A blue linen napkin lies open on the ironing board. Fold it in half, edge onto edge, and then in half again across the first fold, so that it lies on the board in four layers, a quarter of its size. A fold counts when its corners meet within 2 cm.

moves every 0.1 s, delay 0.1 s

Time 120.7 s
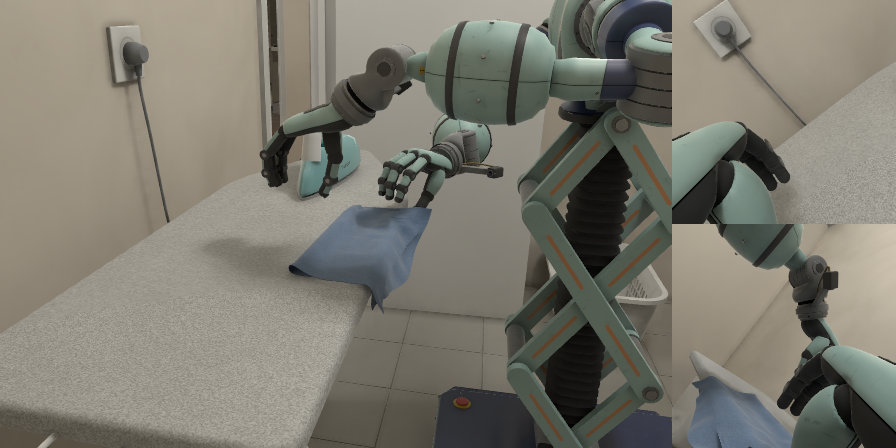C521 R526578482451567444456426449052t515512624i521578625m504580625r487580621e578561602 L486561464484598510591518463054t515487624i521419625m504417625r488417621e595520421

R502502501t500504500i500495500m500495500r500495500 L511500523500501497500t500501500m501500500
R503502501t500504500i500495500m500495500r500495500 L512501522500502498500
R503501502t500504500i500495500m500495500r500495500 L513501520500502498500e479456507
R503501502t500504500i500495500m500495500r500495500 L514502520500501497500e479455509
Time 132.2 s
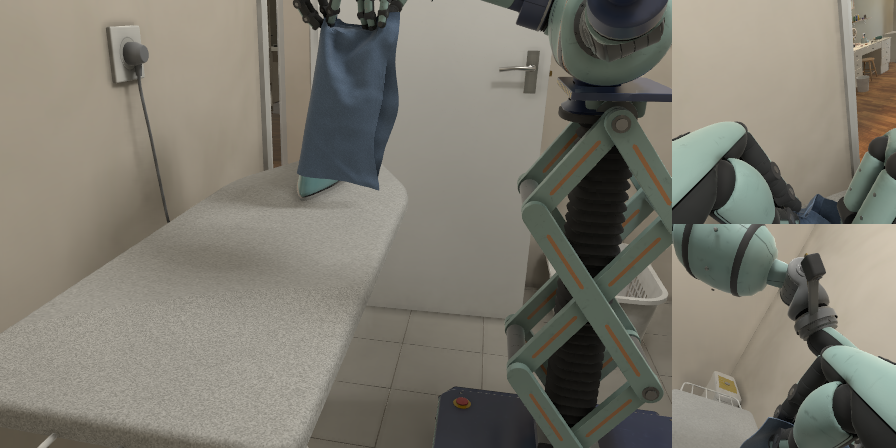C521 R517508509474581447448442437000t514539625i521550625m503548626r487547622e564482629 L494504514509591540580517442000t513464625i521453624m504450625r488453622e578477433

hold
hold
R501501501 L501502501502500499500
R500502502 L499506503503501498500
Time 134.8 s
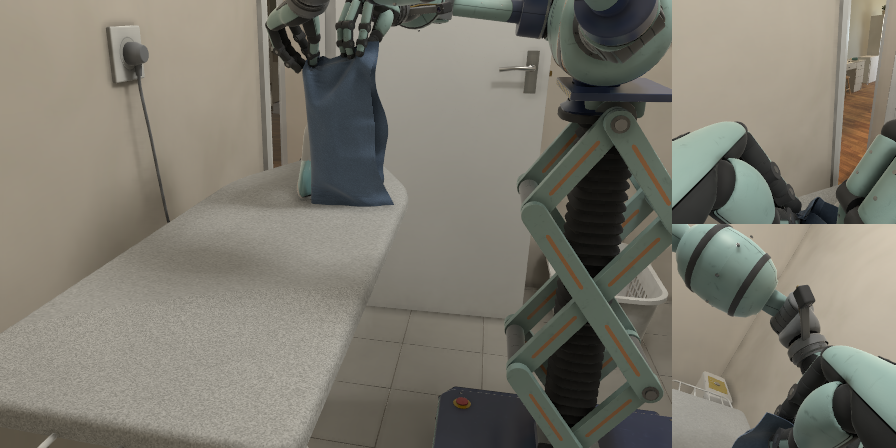C521 R508519502469577445449437441000t514539625i521550625m503548626r487547622e560498622 L486521512522583551576518437000t513464625i521453624m504450625r488453622e569486435

R499515474497499505500 L498513470499496500500
R498517474496498506500 L498514470500496500500
R499518474496498506500 L499516470500496500500
R500519475497498506500 L500518471499496500500
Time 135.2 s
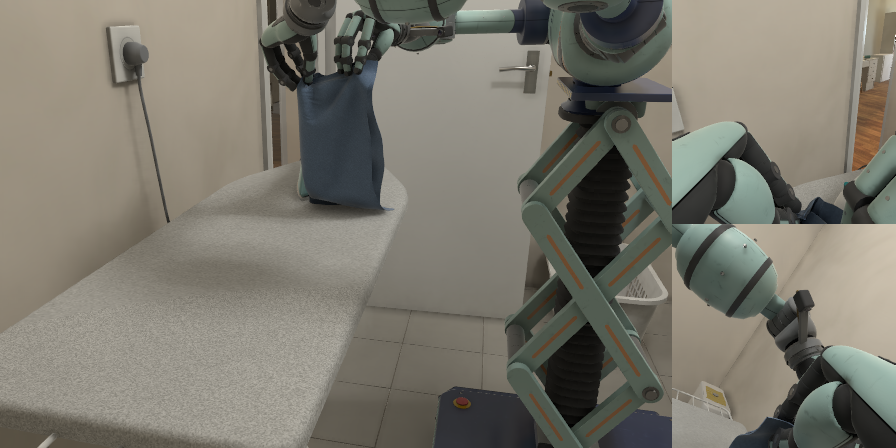C521 R506525491464573441455431442000t514539625i521550625m503548626r487547622e559510612 L484527499520583551579518441000t513464625i521453624m504450625r488453622e573491432

R501521476497499505500 L500519473499496501500
R501522478497499505500 L501520475498496501500
R501525481497499505500 L501522477498495501500
R501527483497499505500 L502524479498495501500
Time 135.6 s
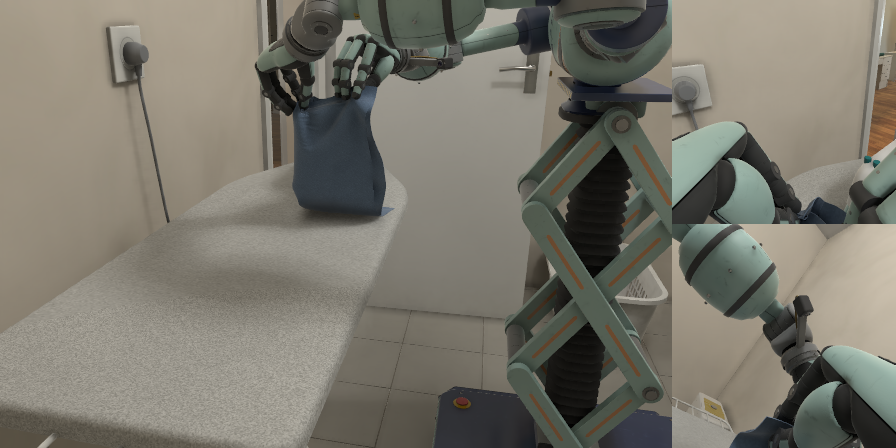C521 R505534481460567437462426445000t514539625i521550625m503548626r487547622e561524602 L483536488516584552582518446000t513464625i521453624m504450625r488453622e576496429

R502528486497499504500 L502526482497495501500
R502528489498499502500 L503525486496495502500
R502525493498499501500 L504522490496495502500
R503520496 L504518493497496502500
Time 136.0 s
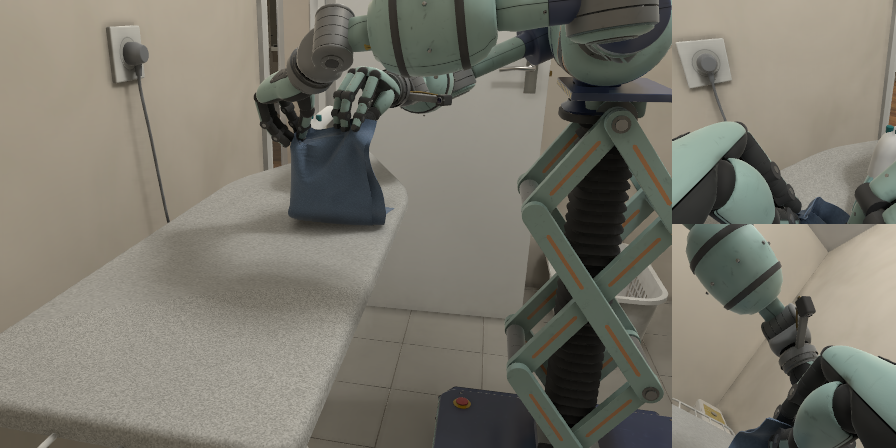C521 R505545474458563434467422447000t514539625i521550625m503548626r487547622e567538594 L482547480511586549585517451000t513464625i521453624m504450625r488453622e579500427

R503511498 L503509497
R502503500 L503502499
hold
hold
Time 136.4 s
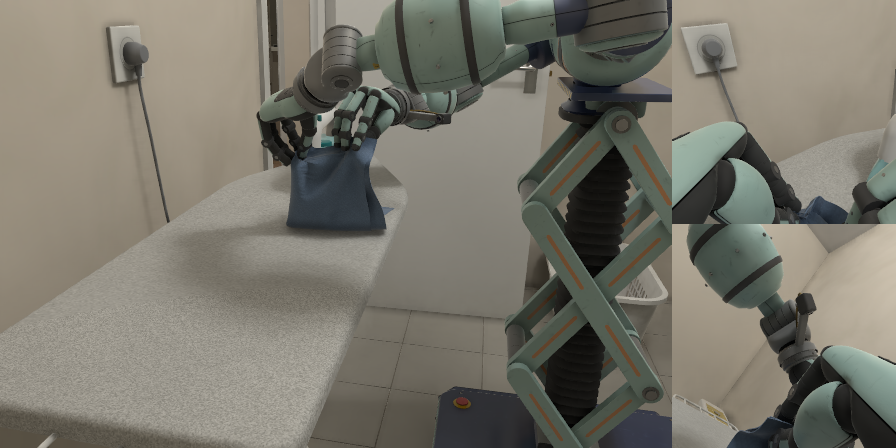C521 R505551473458562433467421448000t514539625i521550625m503548626r487547622e570543592 L482552479507588548587518454000t513464625i521453624m504450625r488453622e580501426

hold
hold
R502498500
R501498500 L503497500
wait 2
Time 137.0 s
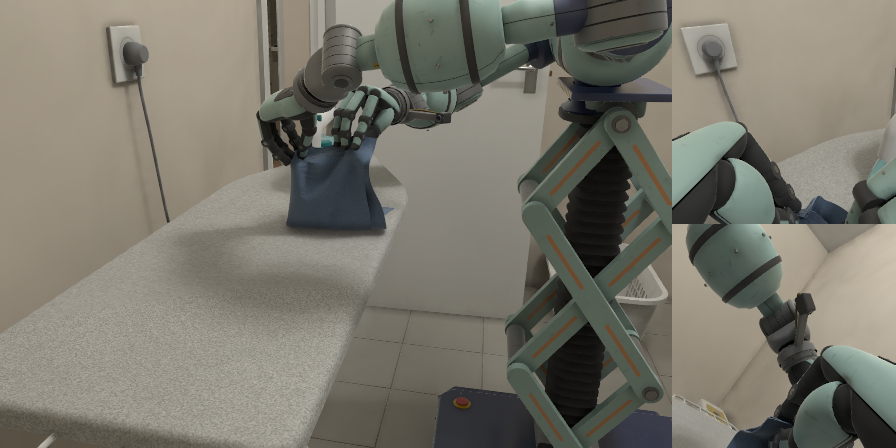C521 R505550473458562433467421448000t514539625i521550625m503548626r487547622e570543592 L482552479507588548587518454000t513464625i521453624m504450625r488453622e580501426

L503498500
hold
R502501501 L503500501499499500500
R502508503501499500500 L504507503498498501500
R502516507502500499500 L505512508496497501500
R503518515504501498500 L506514515495496501500
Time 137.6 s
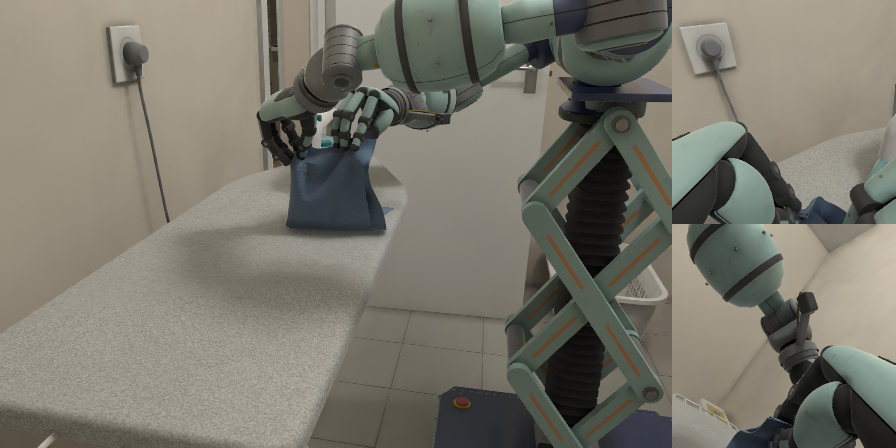C521 R505551474458562433467421447000t514539625i521550625m503548626r487547622e570543592 L482553480506588546587518454000t513464625i521453624m504450625r488453622e580501426

R505516521505501497500 L507511521494495501500
R505512525505501497500e490491525 L508509524494495500500
R505511525505501497500e490489525 L508507525494495500500
R504511524505501497500e492489523 L508508523494495501500
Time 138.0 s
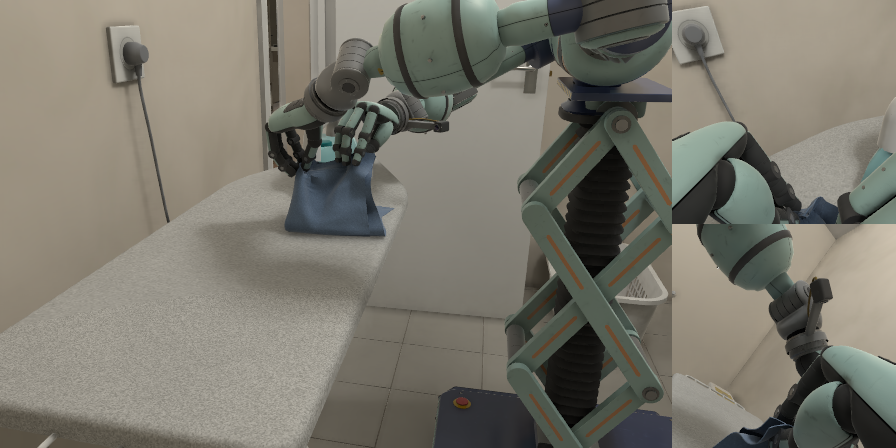C521 R506559481460567438464426443000t514539625i521550625m503548626r487547622e568544600 L483559487503592540590515459000t513463625i521453624m504450625r488453622e579499426

R504514522505501496500e494491520 L508511522495495501500
R503516521505501497500e496493518 L506512521496495501500
R503518521505501497500e497495516 L506514520495495500500
R502518520504501497500e497494514 L505514519495495500500
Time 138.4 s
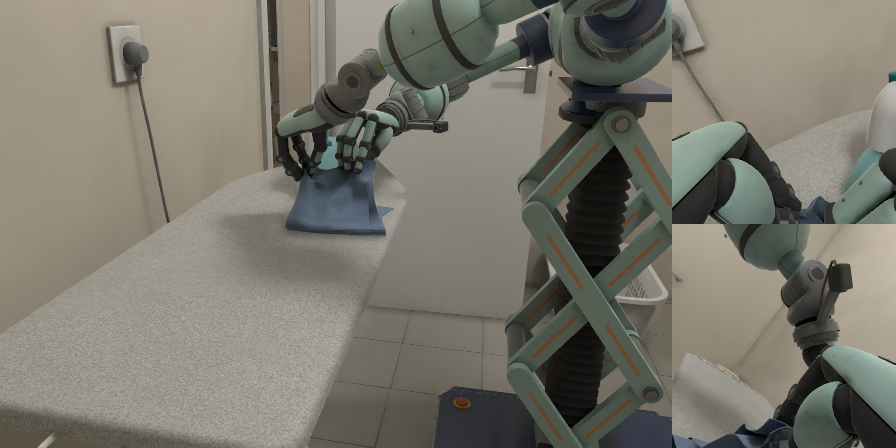C521 R507565491462573443460432439000t514539625i521550625m503548626r487547622e566541610 L485565496500594533593513464000t513463625i521453625m504450625r488453622e574488432

R503519519504501497500e498497512 L504515518496496501500
R503520517504501497500 L504516515496496501500e458470564
R503520514504501497500 L504515512496497501500e466488551
R504517509 L503512507497497501500e475500535
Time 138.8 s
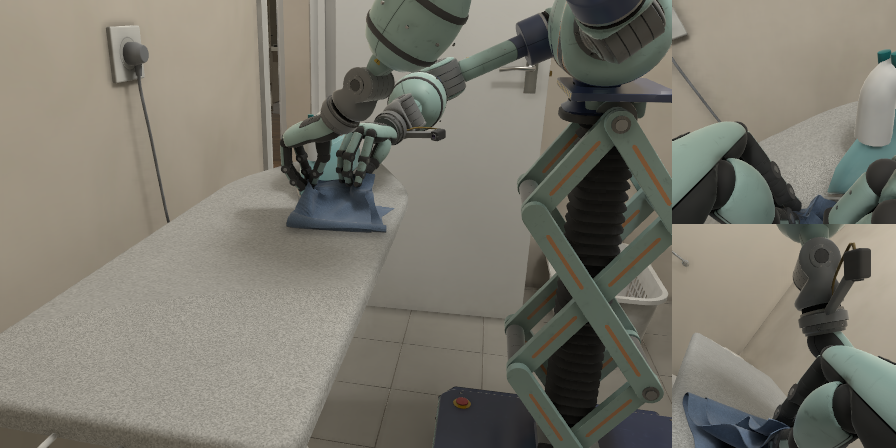C521 R507573500464578448456437436000t514539625i521550625m503548626r487547622e565541616 L486572503498596528595511470000t513463625i521453625m504450625r488453622e559466455

R504515505502500499500 L503509504498498501500
R503511503 L503506502
R502506502 L502503501e491512501
R502505501 Le493513496
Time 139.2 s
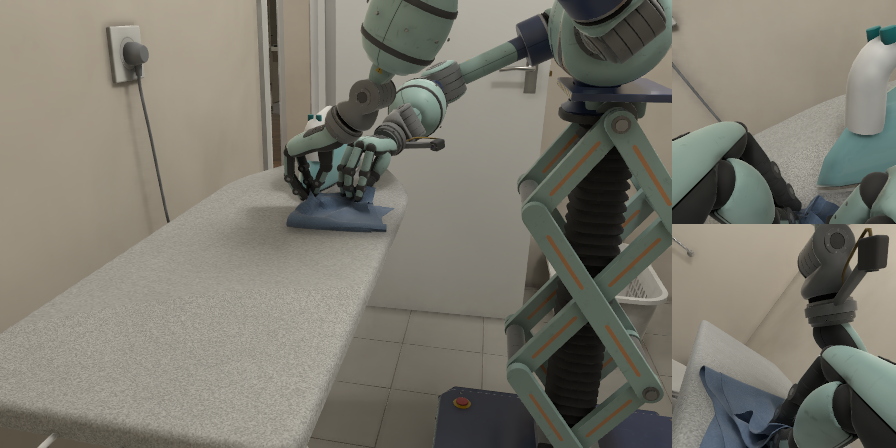C521 R508579502465580451454440434000t514539625i521550625m503548626r487547622e566543618 L486576506496597525596511473000t513463625i521453625m504450625r488453622e553464466

R502503499 L502501499
R502502499
hold
hold
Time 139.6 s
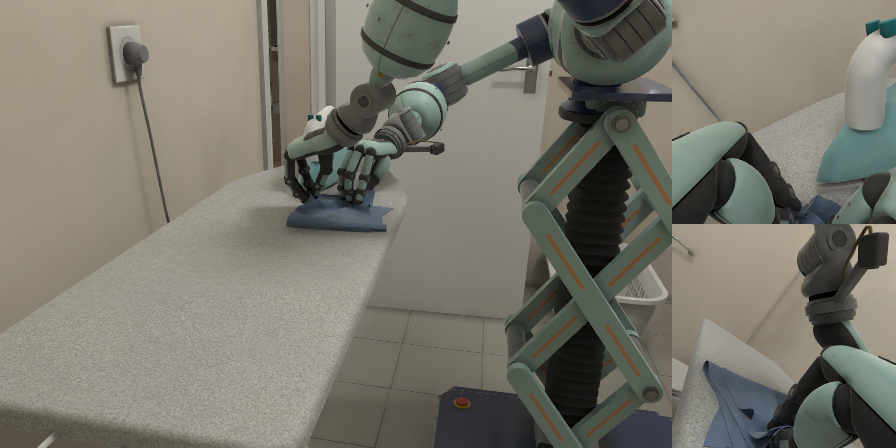C521 R508581503465580451454440434000t514539625i521550626m503548626r487547622e567545618 L486578505496597525596510473000t513463625i521453625m504450625r488453622e553465464

hold
R502500500
R502501500
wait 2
R503500499 L502499500
R505500498 L504499500
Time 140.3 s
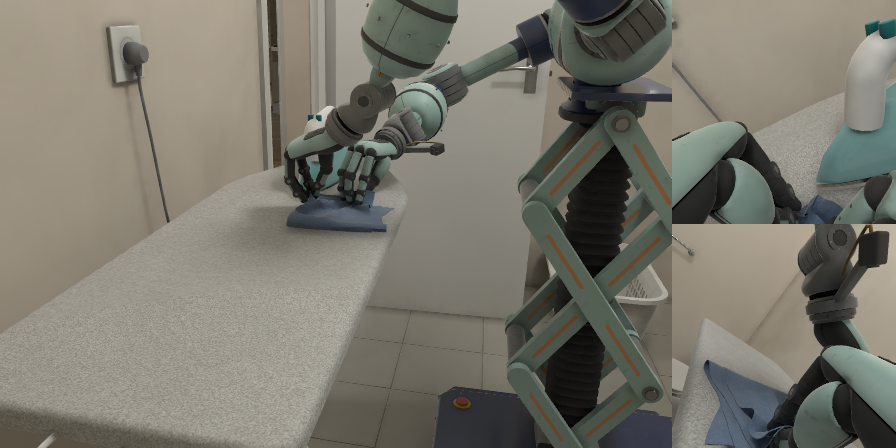C521 R508581503465580451454440435000t514539625i521550626m503548626r487547622e567545618 L486577505496597525596511473000t513463625i521453625m504450625r488453622e553465464

R507500497 L506499499
R508500497 L507500499
R508500497 L507500498e496509498
R508500497 L507500498e497510496
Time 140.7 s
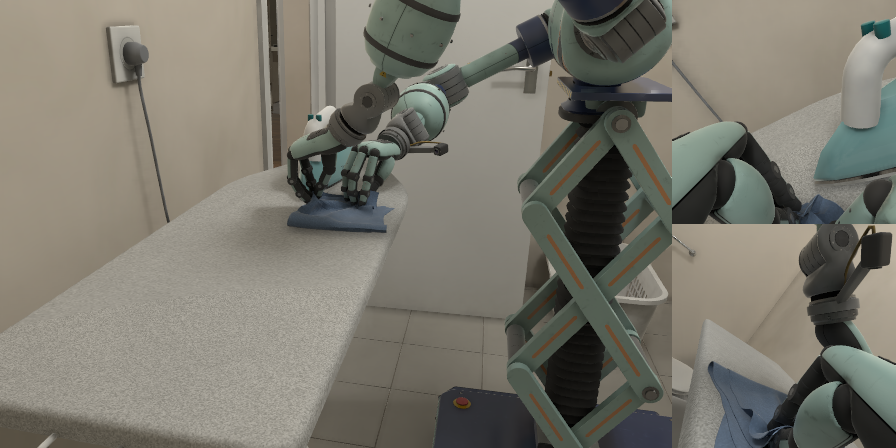C521 R510581502465580451454440434000t514539625i521550626m503548626r487547622e568546618 L488577505496597525596511473000t513463625i521453625m504450625r488453622e554465464

R508500497 L507500498e497510496
R508500497 L507500499e496509497
R507500497 L506499499e495508499
R505500498 L505499499e494507501
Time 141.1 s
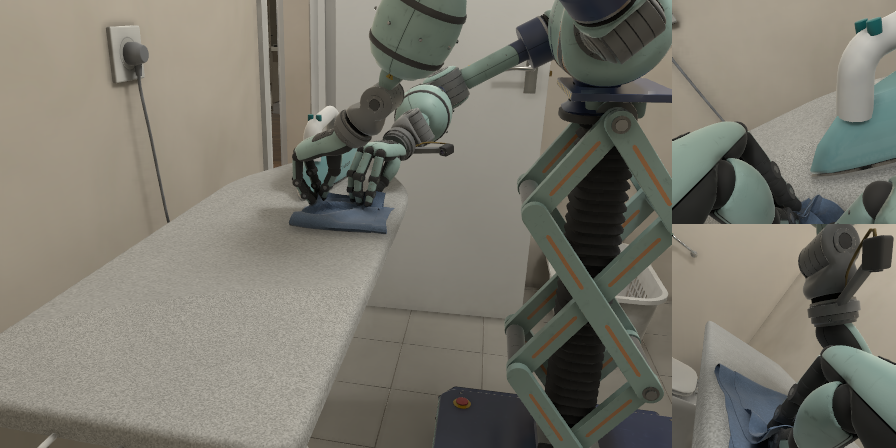C521 R512581501465580451454440434000t514539625i521550626m503548626r487547622e568547618 L490578505496597525596511472000t513463625i521453625m504450625r488453622e555465462

Le493508502
R502500499
hold
hold
R502497500
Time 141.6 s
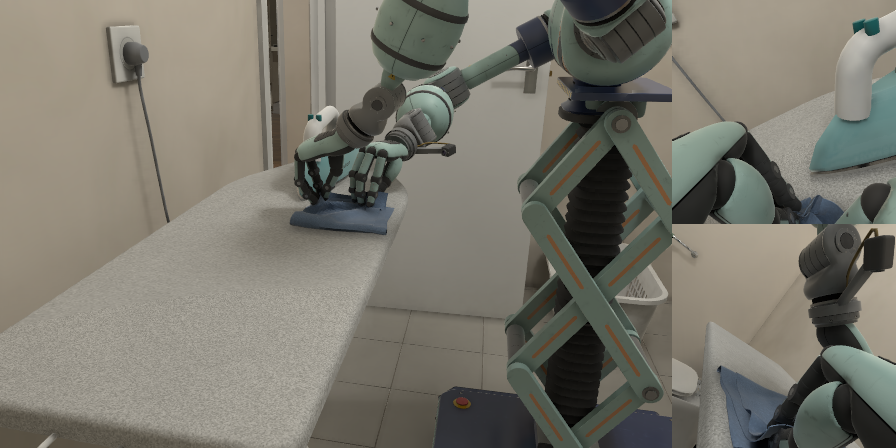C521 R513581500465580451454440434000t514539625i521550626m503548626r487547622e568547617 L491578504496597525596511472000t513463625i521453625m504450625r488453622e555465461

R502494499 L501499500499499500500
R502494498 L501500499498498500500
R503495497 L502501498497497500500
R504498495 L502501497495496500500e488501520
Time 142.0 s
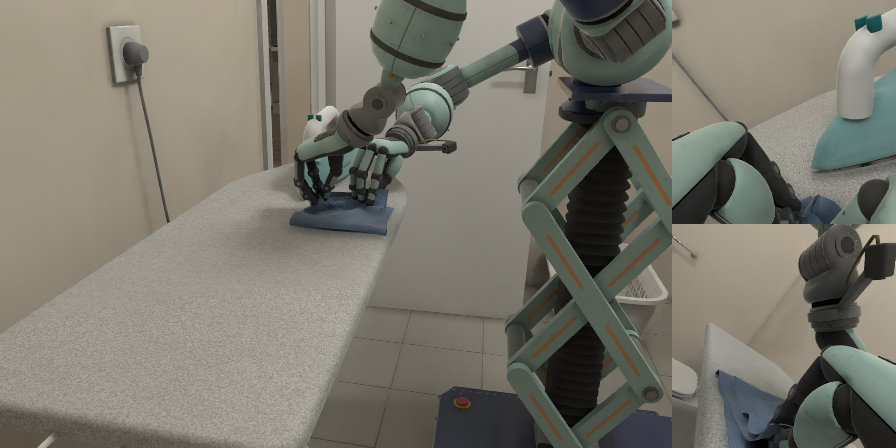C521 R513580500465580451454440434000t514539625i521550626m503548626r487547622e568546617 L490578504496597523596510474000t514463625i521453625m504450625r488453622e554464464

R504499493 L502501496494496499500
R504501494 L502501497495497499500e491504513
R503500496 L502501497497497500500
Le493508503
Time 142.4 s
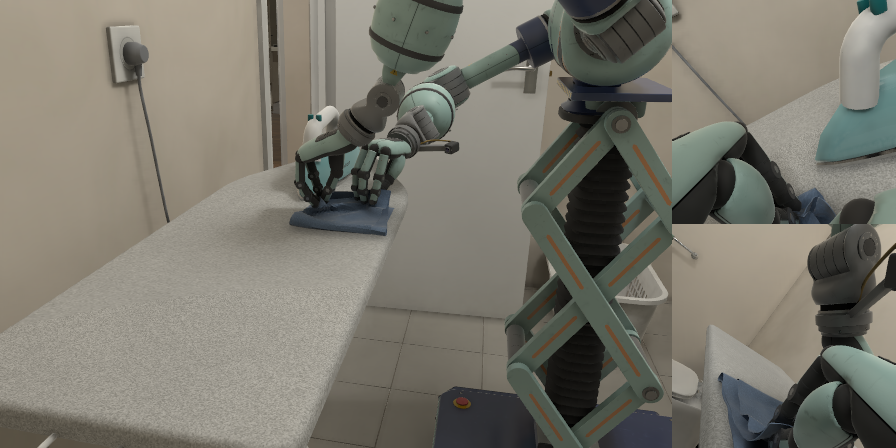C521 R514580498465580451454440434000t514539625i521550626m503548626r487547622e568546616 L491579503496599516597507478000t514463625i521453625m504450625r488453622e553461470

R502499499
hold
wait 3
L500500499
hold
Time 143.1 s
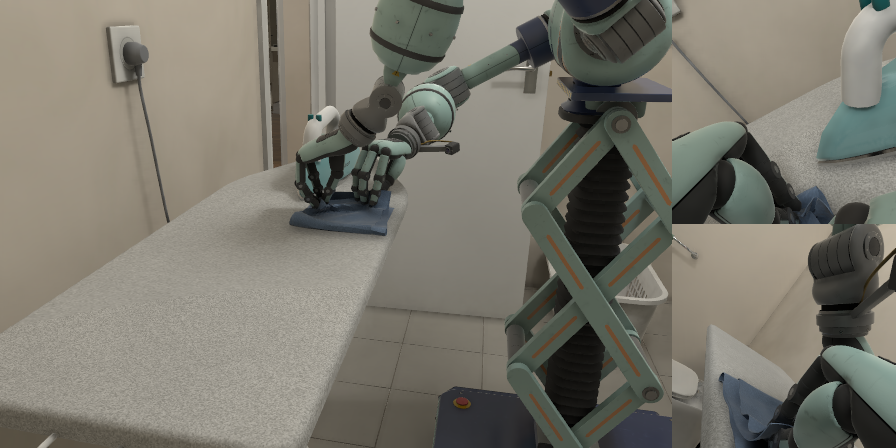C521 R514580497465580451454440434000t514539625i521550626m503548626r487547622e568547615 L491579502496599516598507479000t514463625i521453625m504450625r488453622e553462470

hold
hold
L500499499t502487496i499504498m500501499r500498500
L498499500t502496498i500495501m499493500r499491500
L497499500t502507499i500484502m500486500r500484500
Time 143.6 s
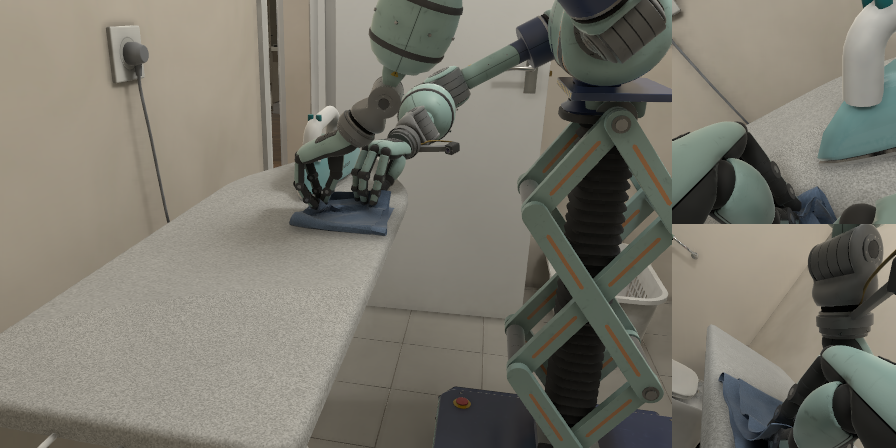C521 R514580497465580451454440434000t514539625i521550626m503548626r487547622e568547615 L490580502496599516598507479000t513464625i521453625m504450625r488452622e553462469

L497499501t502510499i500484501m500485500r500481501
L496499501i500482500m500489501r500488500
L494499501i500491499
L492499502
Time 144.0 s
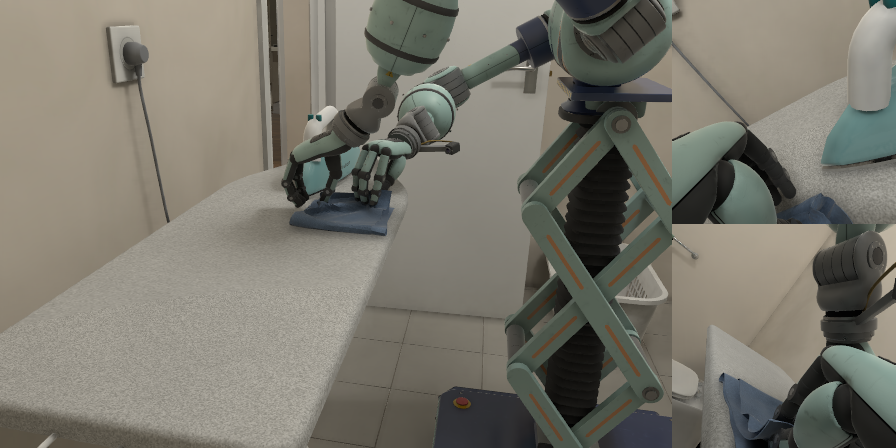C521 R514580497465580451454440434000t514539625i521550626m503548626r487547622e568547615 L488580503496599516598507480024t515473624i521434626m504434625r487433622e552463470

L491499502m500499500
L491498502
L493499502
L495499501
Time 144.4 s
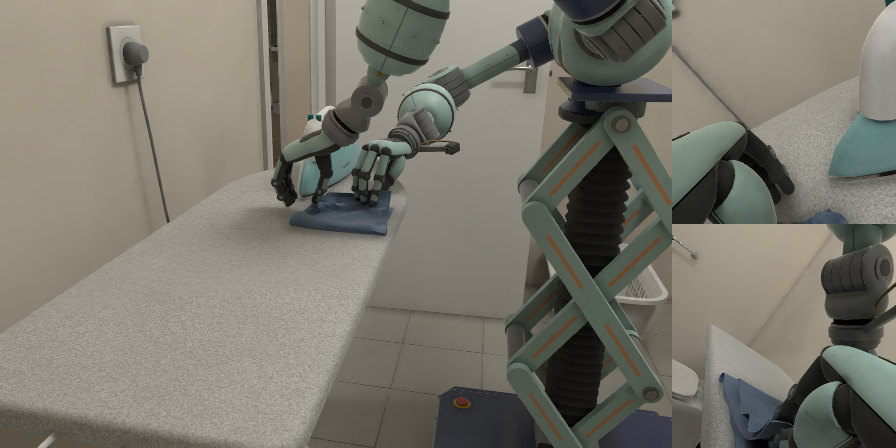C521 R514580497465580451454440434000t514539625i521550626m503548626r487547622e568547615 L484579504496599516598507480026t515474624i521433625m504433625r487432622e551464471

L496499501
hold
hold
hold
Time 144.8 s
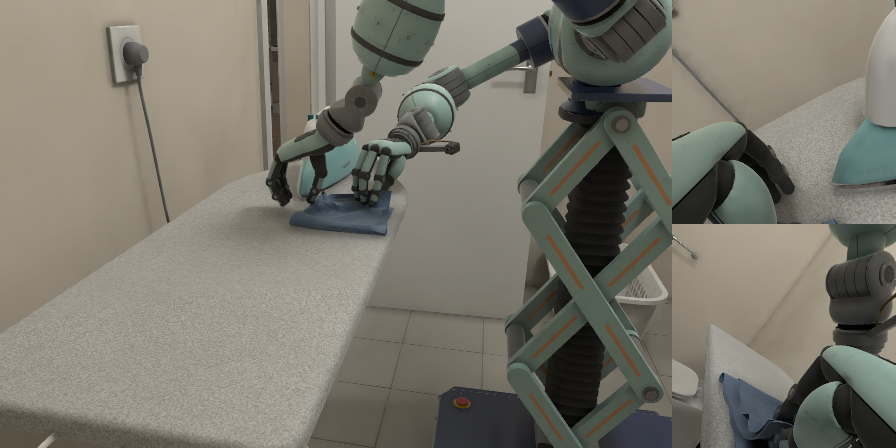C521 R514580497465580451454440434000t514539625i521550626m503548626r487547622e568547615 L482580504496599516598507480027t515474624i521433625m504433625r487432622e550465471

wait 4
R501499499t502512496i499494498m501498498r500502500
R501498498t501500498i500505500m501509499r499512501
R500498497t501487500i500517501m500518500r498524502
Rt501482500i500521500m501521500r500525501 L502499499
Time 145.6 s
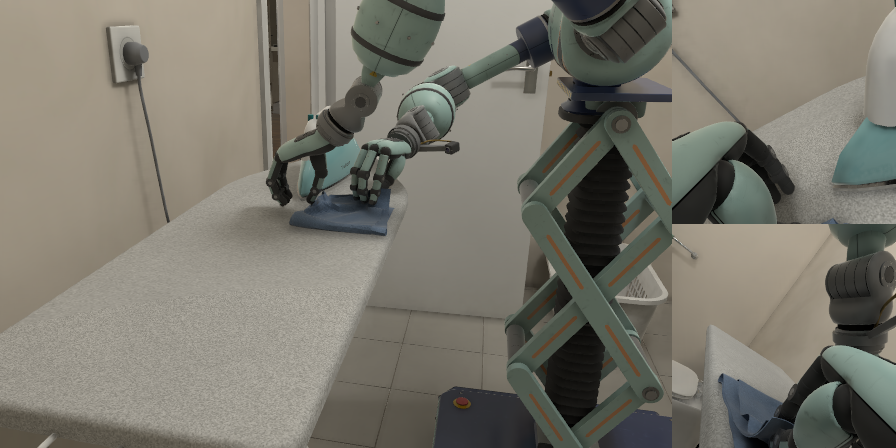C521 R514579497465580451454440434000t514538624i521552626m504553625r487554622e568546615 L482580504496599516598507480027t515474624i521433625m504433625r487432622e550465471

R503499501i500519499r501514499
R506498504i500510499m500508500
R509498508
R511498510 L502497500
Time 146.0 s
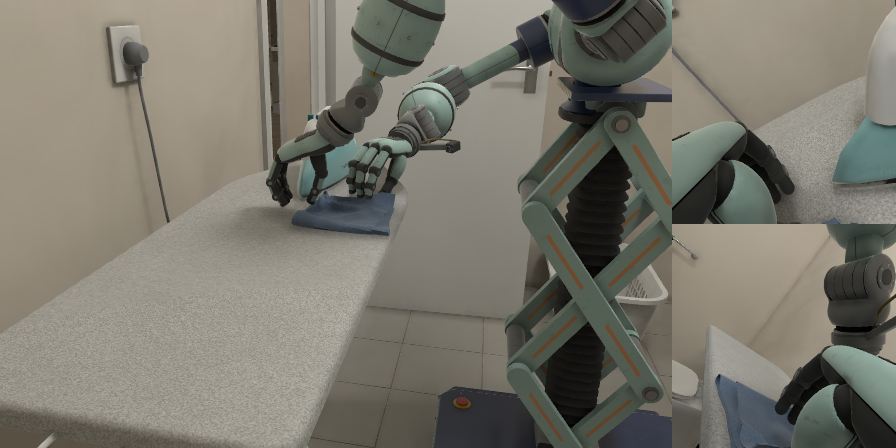C521 R515579498465580451454440434035t515522625i521572626m504571626r487573622e568546615 L482580504496599516598507480027t515474624i521433625m504433625r487432622e550465471

R512498511 L501493500
R513496511 L499487500e498502501
R514495513 L499483500e500500500
R516493514 L499480499e502497501
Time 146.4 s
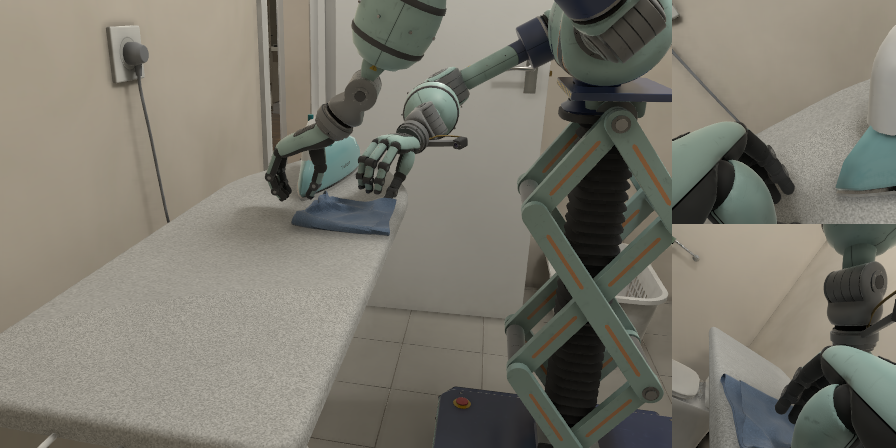C521 R519578502465580451454440435036t515521625i521573626m504572626r487573622e569548621 L481576504496599516598507479027t515474624i521433625m504433625r487432622e551463471

R520489517501502499500 L502480497e502496501
R524483520502503498500 L504480496e503495500
R529477521503504498500 L507481495
R533475520503505498500e497485522 L509483494
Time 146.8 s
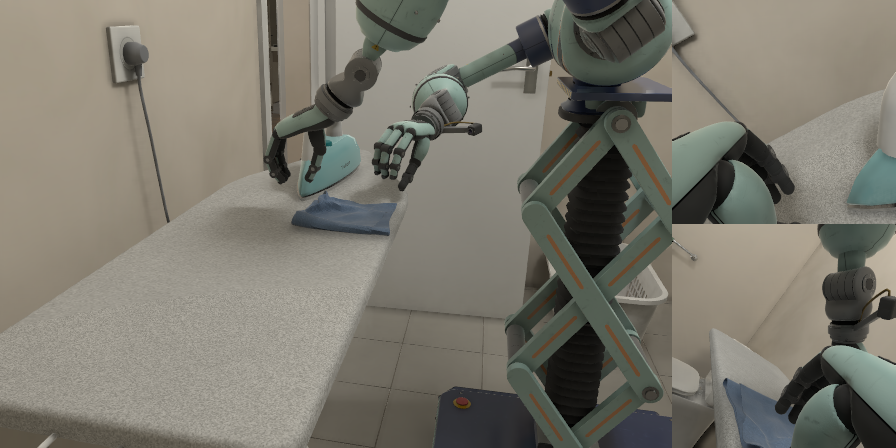C521 R527572510465581453451442435036t515521625i521573626m504572626r487573622e569547629 L482568503496599516598507479027t515474624i521433625m504433625r487432622e555458469

R536471517503505497500 L510485493
R536470513504505497500 L509488493
R534470509504505498500 L506493495
R532473506503504498500
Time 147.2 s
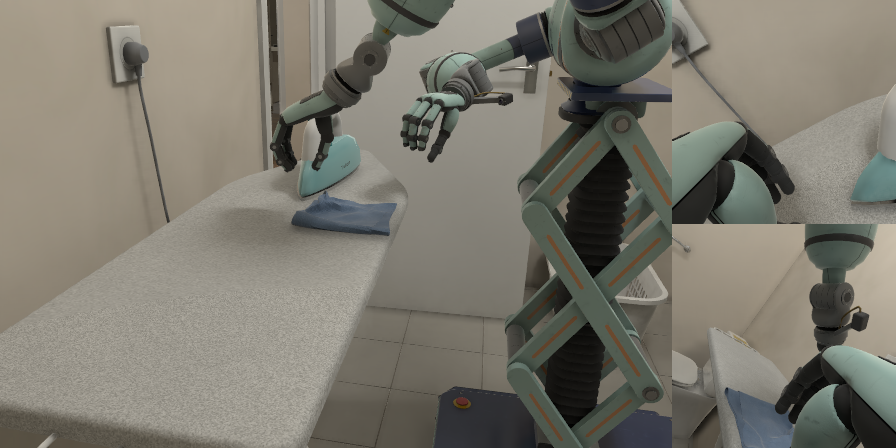C521 R541561518465584459445446436036t515521625i521573626m504572626r487573622e568541635 L485563500496599515598508479027t515474624i521433625m504433625r487432622e561454467

R527477504502504498500e494486498
R522481503502503498500
R513489502
hold
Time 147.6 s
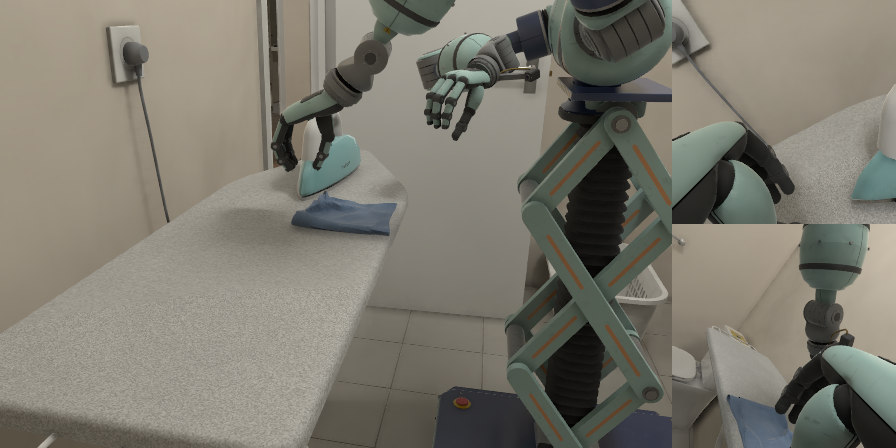C521 R551552520465586464440450438036t515521625i521573626m504572626r487573622e565536632 L485563500496599515598507479027t515474624i521433625m504433625r487432622e561454466

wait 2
R501499499
hold
R501499498
hold
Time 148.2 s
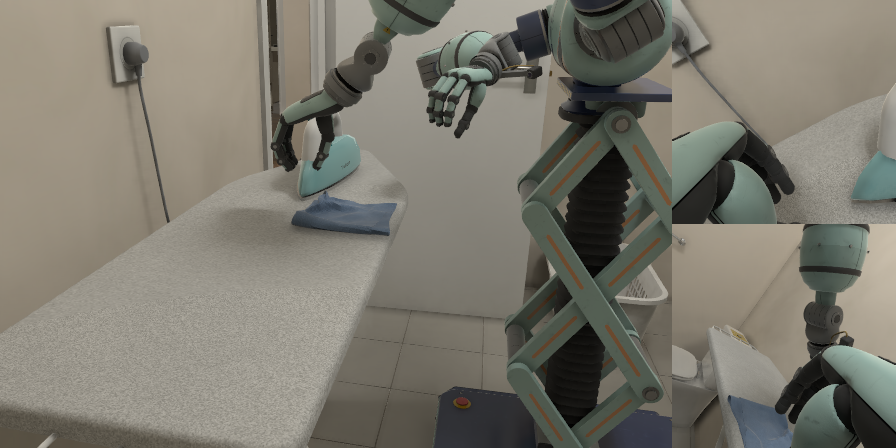C521 R551552520465587464440450438036t515521625i521573626m504572626r487573622e565536632 L485563500496599515598507479027t515474624i521433625m504433625r487432622e561454466

hold
hold
L509499506501500506500t500498501i500503500m500504500r500504500
L516500512501501512500t500496501i500505500m500505500r500505500e492504507
L520502516502501515500m500505500r500505500e490508505
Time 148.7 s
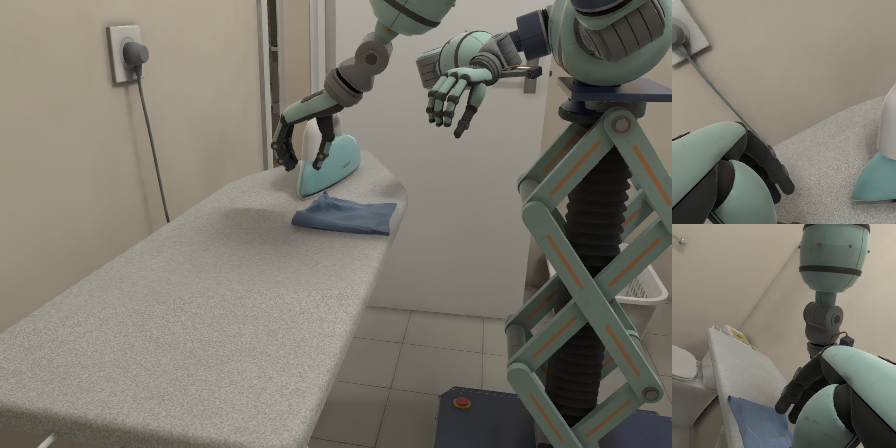C521 R551552520465587464440450438036t515521625i521573626m504572626r487573622e565536631 L486563501493598516597510479026t515474624i521433625m504433625r487433622e561453467

L520504515502501515500t500494500i500505500m500505500r500506500e488515499
L519508514502501516500t500494500i500505500m500505500r500506500e485523491
L516510513502501516500t499494500i500505500m500505500r500506500e483532485
L514515511502501514500t499494500i500505500m500505500r500506500e481540482
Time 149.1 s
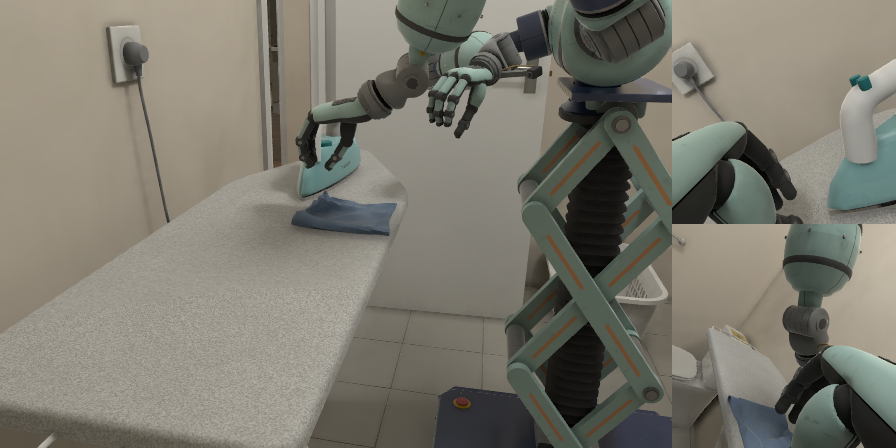C521 R551552520465586464440450438036t515521625i521573626m504572626r487573622e565536631 L493565508472594519592532478013t516468625i521440625m504440626r487441622e560456465

L512519510502500512500t500494500i500505500m500505500r500506500e480545482
L510520508502500510500t500494500i500505500m500506500e482546485
L507520505501501507500t500494500i500505500e483539494
L504519502501501504500t500494498i500504499m500502499
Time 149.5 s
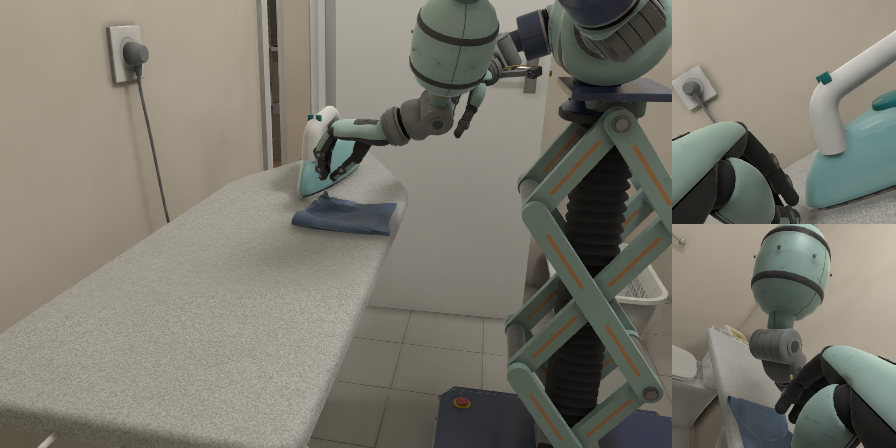C521 R551552520465586464440450438036t515521625i521573626m504572626r487573622e565535631 L496571513456587522585548480000t515461625i521446626m504447626r487448622e555472456

L502517501t501490497i499506498m500503499
L502514500t501492497i499505498
L502510500t501494498r500505500
L501506499t501490496i500507497m500503498
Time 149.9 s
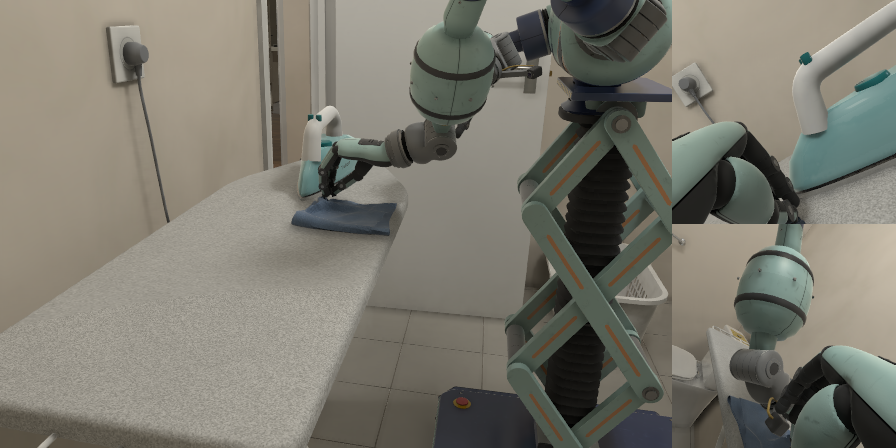C521 R551552520465587464440450438036t515521625i521573626m504572626r487573622e565536631 L497579513453585523583552480000t515457624i521448626m504450625r487449622e551481455

L501504499t502488496i499508497
L500501498
L498499498
L496499497
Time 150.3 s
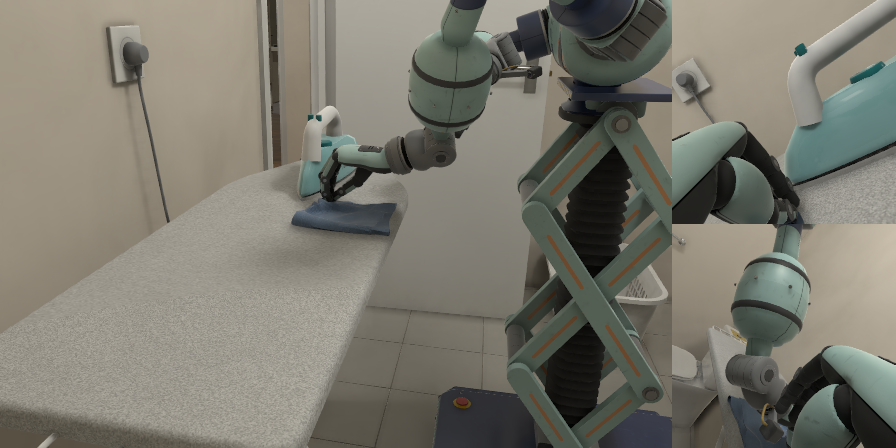C521 R551552520465587464440450438036t515521625i521573626m504572626r487573622e565536631 L497581513453585523583552480000t514456624i521448626m504450625r487453622e550483455

L496499496i500508497
L495499495
L495499496
L496499497
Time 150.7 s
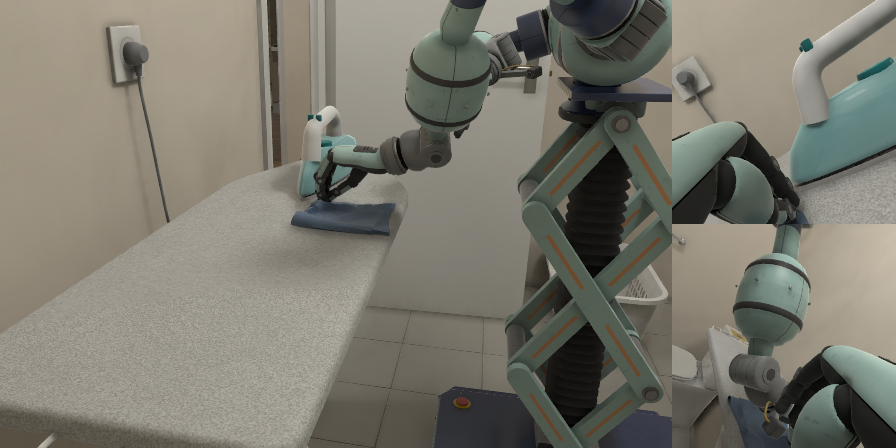C521 R551552520465587464440450438036t515521625i521573626m504572626r487573622e565536631 L494581512453585523583552480000t514456624i521448626m503450625r487454622e551483455

L498498497
L499496498
L501492499m501503499
L502485499
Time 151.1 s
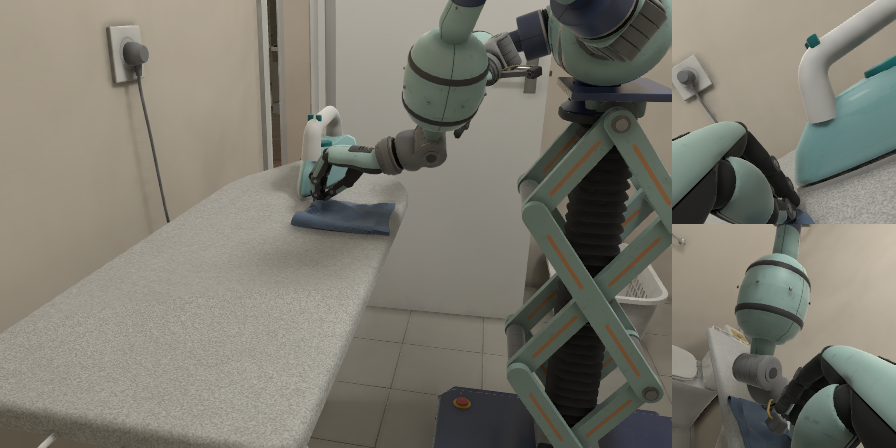C521 R551552520465587464440450438036t515521625i521573626m504572626r487573622e565536631 L492581511453585523583552480000t514456624i521448626m503450625r487454622e551482454

L502478498
L502474495
L503472491
L504475488
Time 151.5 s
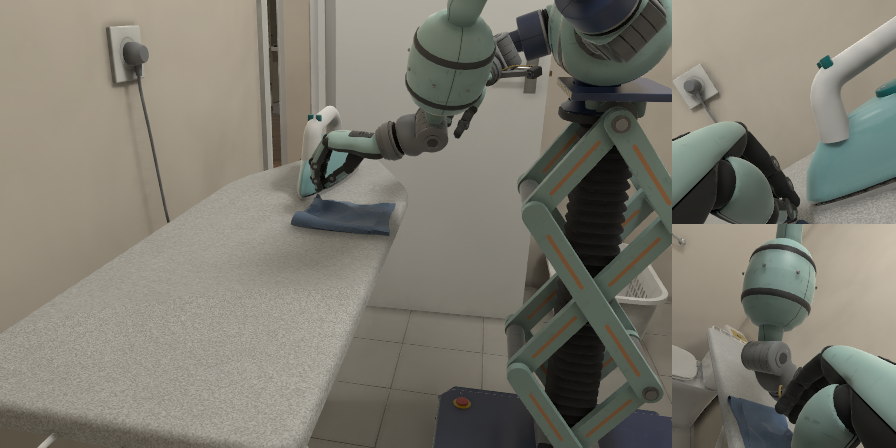C521 R551552520465587464440450438036t515521625i521573626m504572626r487573622e565536631 L493573510453585523583552479000t515456624i521448626m504450625r487454622e555476452

L503479487
L502488491t501498499i499503499m500501500r500496500
hold
Lt500498499i500503499
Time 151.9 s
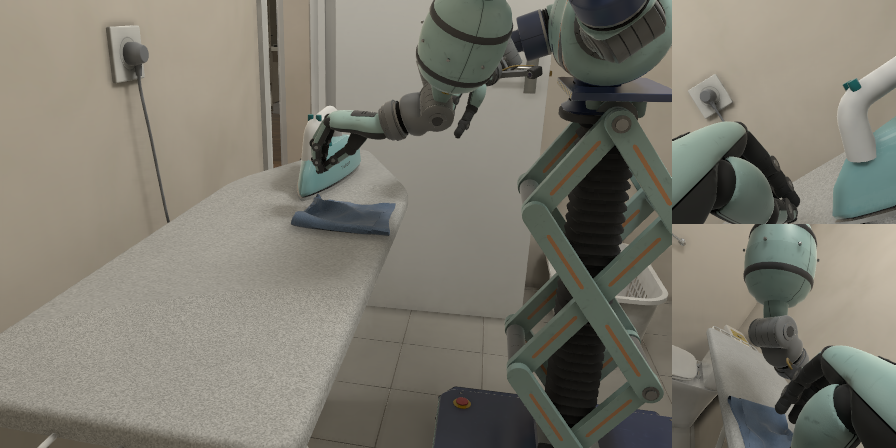C521 R551552520465586464440450438036t515521625i521573626m504572626r487573622e565536631 L493565506453585523583552479000t515456624i521447626m504450625r487453622e563470448

Lm500501499
hold
hold
L505487491499499499500r500499500
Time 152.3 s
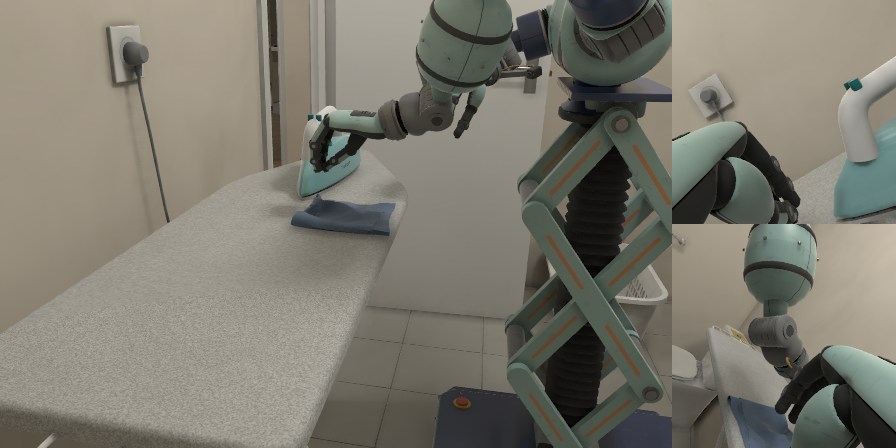C521 R551552520465587464440450438036t515521625i521573626m504572626r487573622e565536632 L493565506453585523583552479000t515457624i522448626m504450625r487450622e563470448

Rt500496500i500504500m500504500r500504500 L508476482498499498500t500504500i500495501m500493501r500492501
Rt500493500i500507500m500508500r500508500 L511465475498499498500t500519501i501482501m500484501r500482501e526470500
Rt500493500i500507500 L515462470497499498500t500528501i500475500m500476501r500473500
L518462465497499497500t500524500i499481499m500482500r501481499
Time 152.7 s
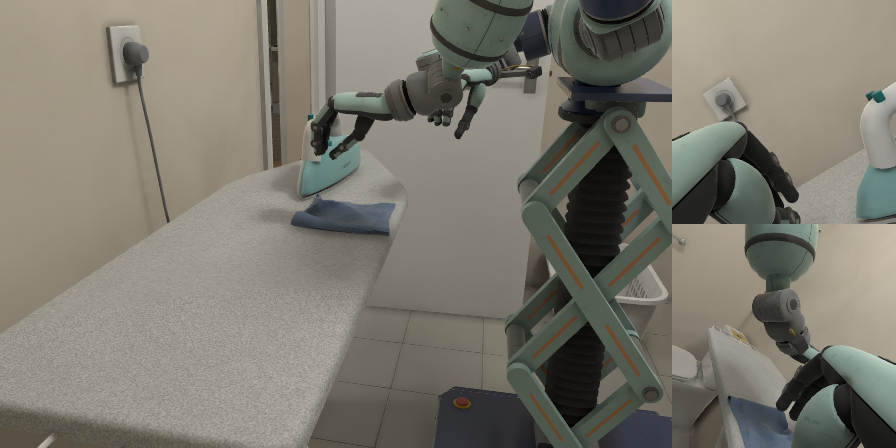C521 R551552520465587464440450438046t515516625i521578626m504578626r487578622e565536631 L496555499455587520585549479015t515468625i522437627m504439626r487437623e572462446

L521465463497499497500i499488499m500485499r501489499
L524468462497498497500r500495499
L526471462497498496500
L527473462497499496500
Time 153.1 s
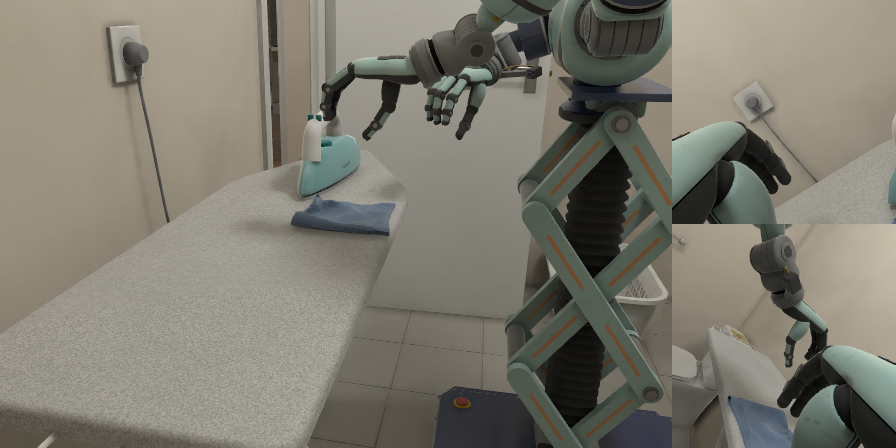C521 R551552520465587464440450438052t515514625i521580626m504580626r487581622e565536632 L505542484458589516587544479051t514486625i521421626m504421625r488421622e594450444

L527476463497499497500r500499500
L525480467497499498500
L522484471497499498500
L519487476498499498500
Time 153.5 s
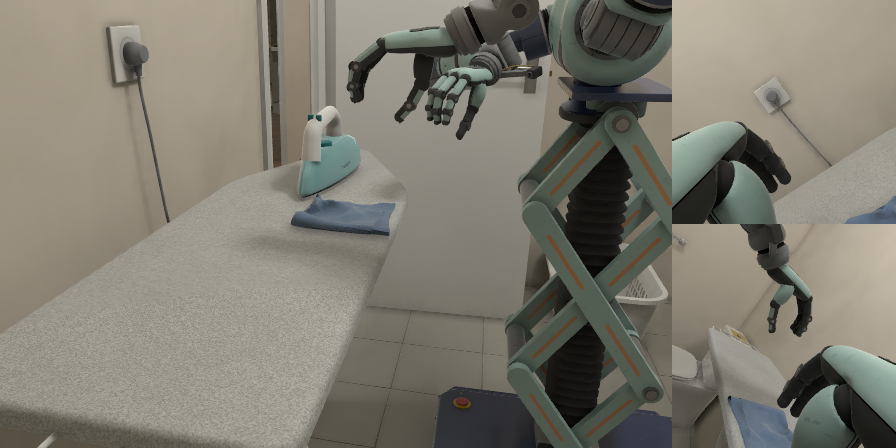C521 R551552520465587464440450438052t515514625i521580626m504580626r487581622e565536632 L515534470461592511589540478052t514487625i521420626m504420625r487419621e618449440

L515489481498500498500
L509493488
hold
hold
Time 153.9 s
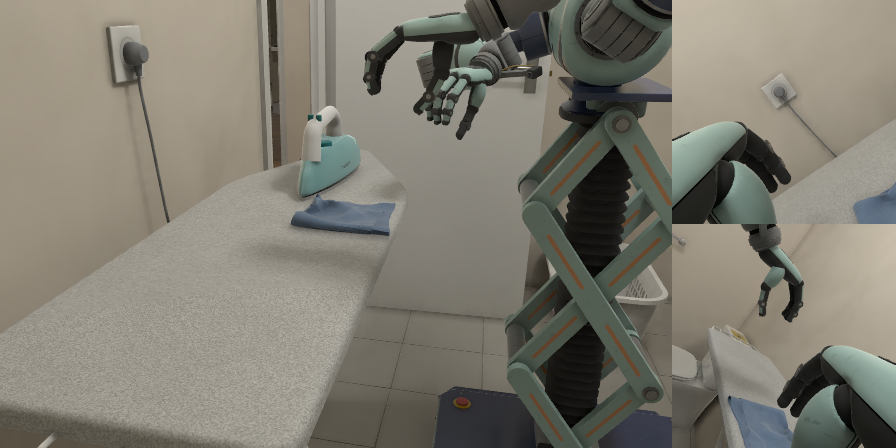C521 R551552520465587464440450438052t515514625i521580626m504580626r487581622e565536632 L520530463463593509590538477052t514487625i521420626m504420625r487419621e631453437

hold
hold
L503498499
hold
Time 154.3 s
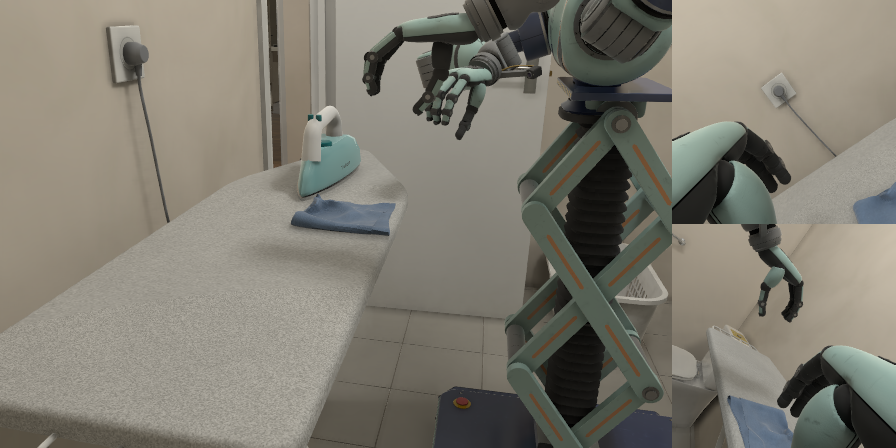C521 R551552520465587464440450438052t515514625i521580626m504580626r487581622e565536632 L519531463463593509590538477052t514487625i521420626m504420625r487419621e631453437

hold
R502500500
L502499498
hold
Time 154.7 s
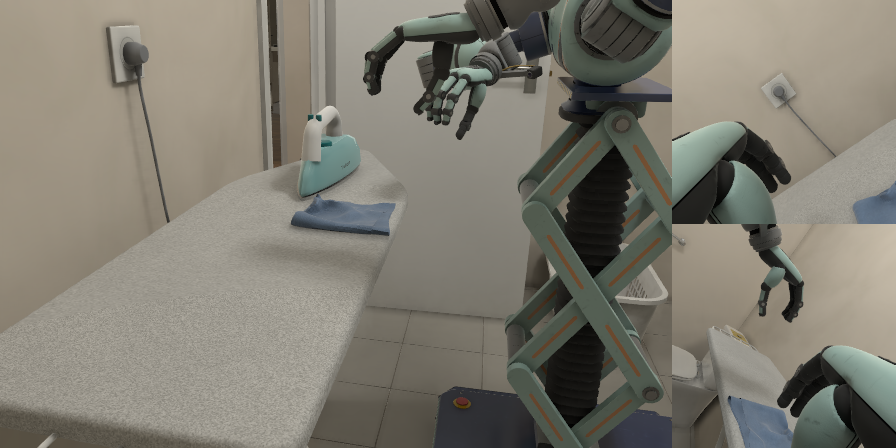C521 R551552520465587464440450438052t515514625i521580626m504580626r487581622e565536632 L519530463463593509590538477052t514487625i521420626m504420625r487419621e631453438

hold
hold
hold
hold
